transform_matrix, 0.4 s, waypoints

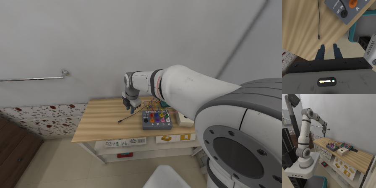R 177 508 200, -10 10 -99, 0 -99 -10, 28. Base. Head 46 43. Camera -19 210 663, 51 52 -68, 72 -69 0
matrix: 0.995 0.004 -0.100 0.177 0.015 -0.995 0.103 0.508 -0.099 -0.104 -0.990 0.200; gripper: 0.028
base: 0.000 0.000 0.000
head: 0.804 0.754

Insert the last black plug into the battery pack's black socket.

matrix: 0.834 -0.156 -0.529 0.168 -0.105 -0.987 0.125 0.587 -0.541 -0.048 -0.839 0.115
